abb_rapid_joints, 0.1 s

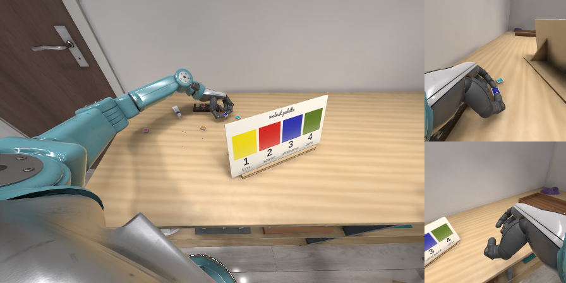R joints 102 79 -62 93 -68 60 -142, 583 -364 1046, 11 73 -68, 99 -15 0, 18, tips 16 24 107, 17 70 108, 6 44 74. L joints 70 53 -50 75 111 -57 -3, 629 258 817, -19 -64 -74, -95 31 -3, 7, tips 18 -30 107, 18 -60 108, 7 -43 68. Torso joints 152. Base. Head 34 49. Camera 205 44 1199, 54 37 -75, 56 -83 0
T_ROB_R: MoveAbsJ [102.0,79.3,-62.0,93.2,-68.5,60.3,-142.0], vmax, fine, tool0;
T_ROB_R: g_MoveTo 17.6;
T_ROB_R: Set_thumb [16.5,24.2,106.6];
T_ROB_R: Set_index [16.9,69.8,107.7];
T_ROB_R: Set_middle [6.3,43.6,74.4];
T_ROB_L: MoveAbsJ [70.1,52.6,-49.9,74.5,111.0,-57.4,-2.7], vmax, fine, tool0;
T_ROB_L: g_MoveTo 6.7;
T_ROB_L: Set_thumb [17.6,-30.1,106.6];
T_ROB_L: Set_index [18.3,-60.3,108.3];
T_ROB_L: Set_middle [6.6,-43.4,68.1];
Set_torso [151.6];
Set_base [0.0,0.0,0.0];
Set_head [34.1,49.0];

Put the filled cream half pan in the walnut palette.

T_ROB_R: g_MoveTo 18.2;
T_ROB_R: Set_thumb [16.6,23.2,105.9];
T_ROB_R: Set_index [16.6,69.7,107.7];
T_ROB_R: Set_middle [6.3,43.7,74.6];
T_ROB_L: MoveAbsJ [70.7,55.6,-49.7,78.5,108.9,-54.9,4.0], vmax, fine, tool0;
T_ROB_L: g_MoveTo 4.2;
T_ROB_L: Set_thumb [17.4,-31.3,105.8];
T_ROB_L: Set_index [18.9,-56.3,106.4];
T_ROB_L: Set_middle [6.6,-43.4,68.0];
Set_base [-0.1,0.2,0.0];
